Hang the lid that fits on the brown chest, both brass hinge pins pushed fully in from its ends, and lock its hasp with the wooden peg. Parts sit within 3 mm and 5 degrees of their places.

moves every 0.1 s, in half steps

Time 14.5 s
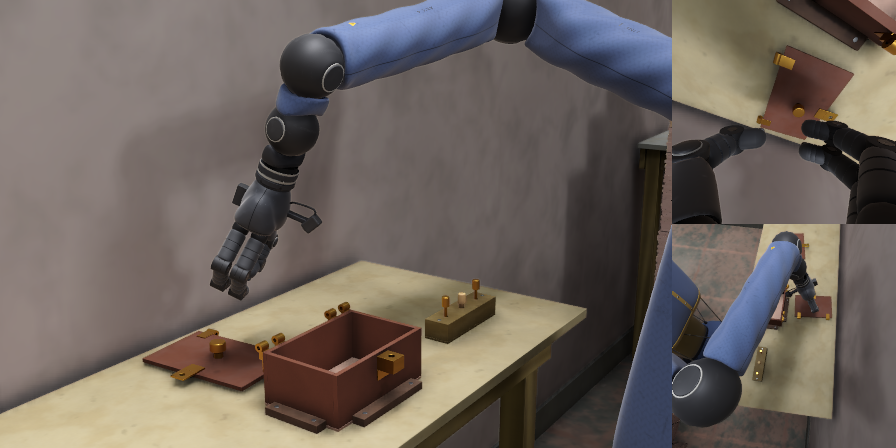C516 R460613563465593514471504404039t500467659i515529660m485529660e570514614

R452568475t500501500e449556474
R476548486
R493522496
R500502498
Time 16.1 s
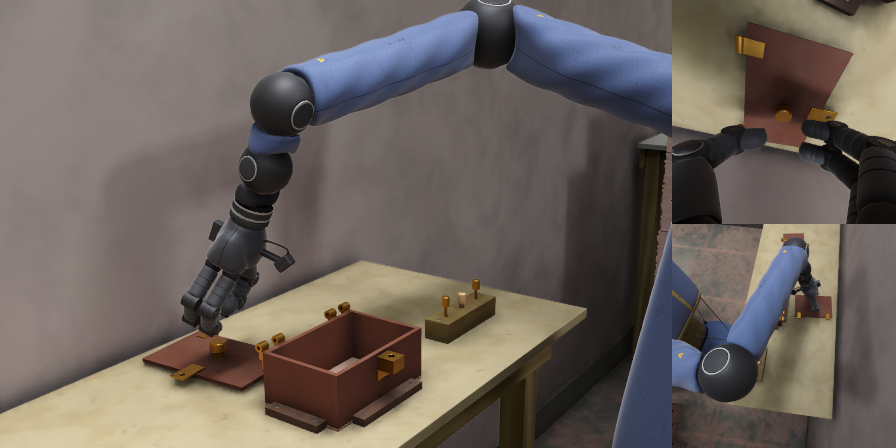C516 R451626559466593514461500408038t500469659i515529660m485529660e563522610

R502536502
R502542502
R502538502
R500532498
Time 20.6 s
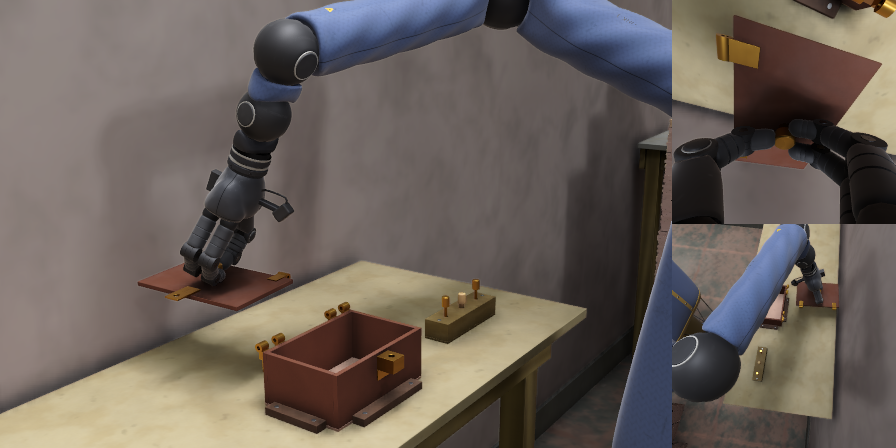C516 R451607560466593514461500408013t500480658i515515659m485517660e568506606

R501494494502500500500 B483521475
B477530466
B471538458
R499498496 B466544450
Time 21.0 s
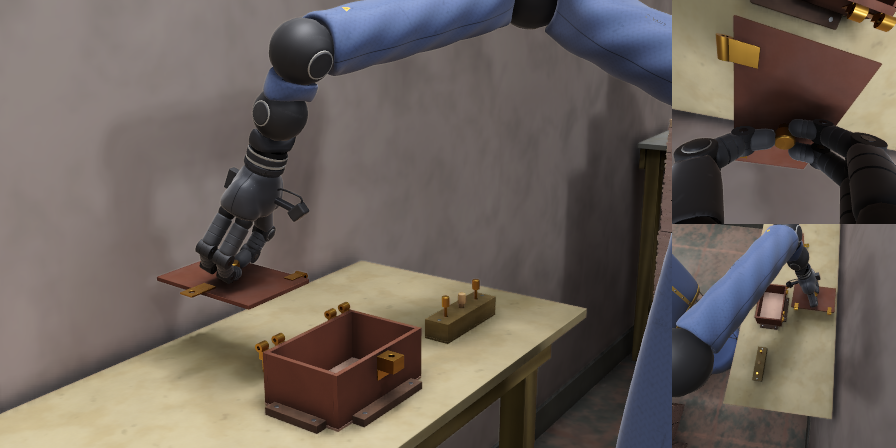C516 R459607562467593518452500412013t500480658i515515659m485517660e579506596

B463548445
B461552442
B460553440
B461553440
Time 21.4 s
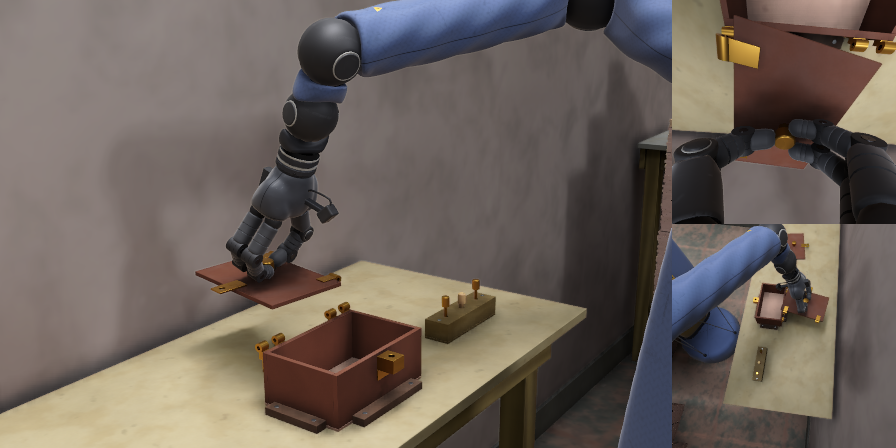C516 R472607563471593523438500422013t500480658i515515660m485517660e597506577

B462551443
B464547448
B468542454
B473535461
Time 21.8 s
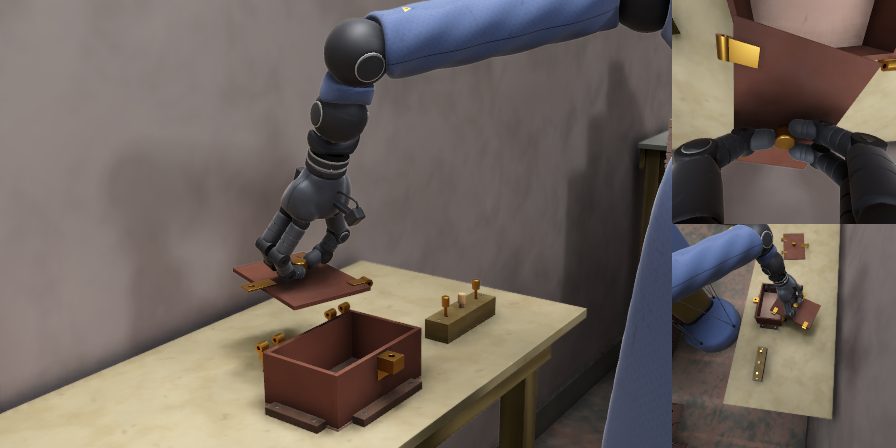C516 R485607562475593528426500432013t500480658i515515659m485517660e610506556

B479527469
B486518479
B493509490
Rm500488494
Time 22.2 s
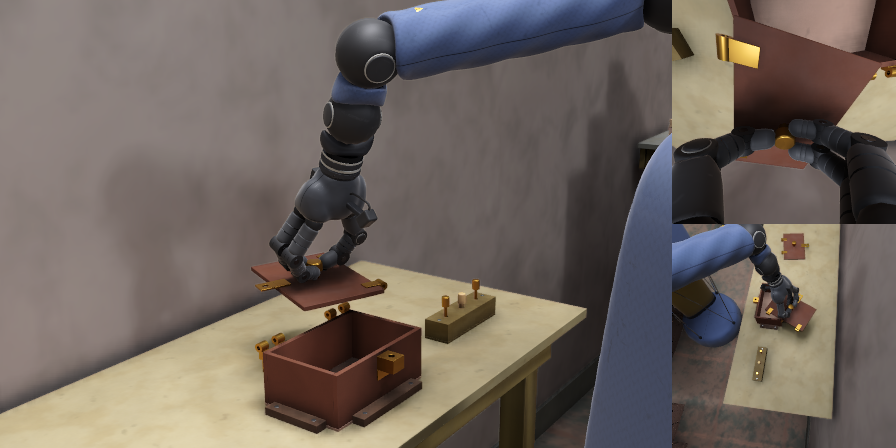C516 R489607561477593530422500438013t500480658i515515660m485517660e615506547

hold
hold
hold
hold
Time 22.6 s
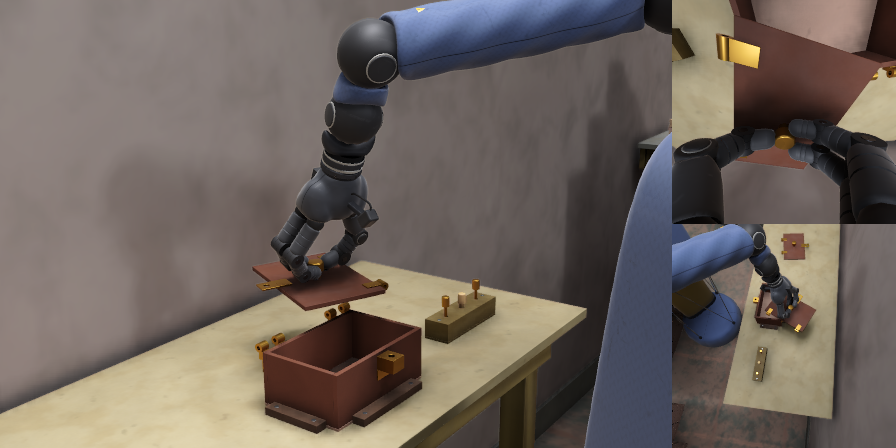C516 R490607561477593529422500438013t500480658i515515659m485516660e614506547

hold
hold
R505490495500484500500
R512482492500464500500
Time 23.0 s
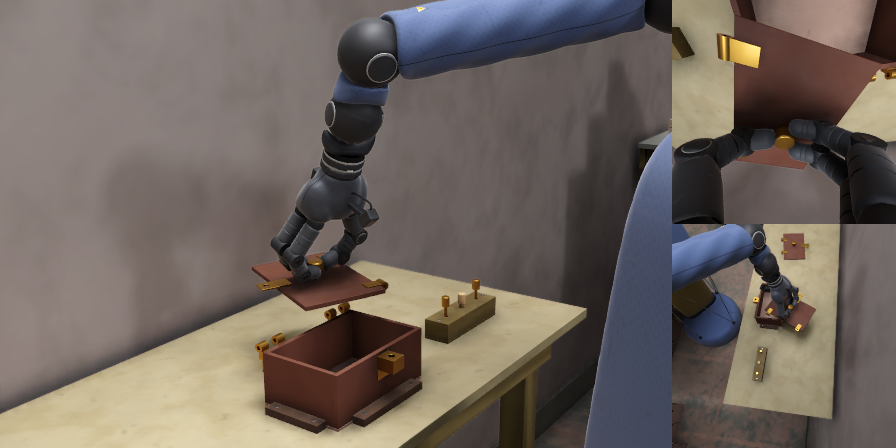C516 R490607561475593528425500434013t500480658i515515659m485516660e616506547

R520480492500444500500
R523486491500430498500e571508522
R527490488498422498500e571508520
R528492486498420500500e564506517
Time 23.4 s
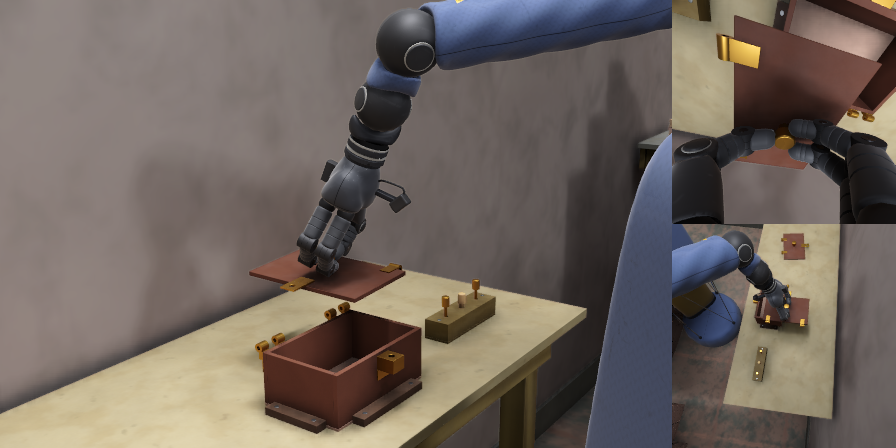C516 R495604559466593514464501407013t500480658i515515659m485516660e630506551

R528494484498420500500e555506513
R529496482498420500500e539504507
R529500480496420499500e524500503
R527502480496420499500e506496499
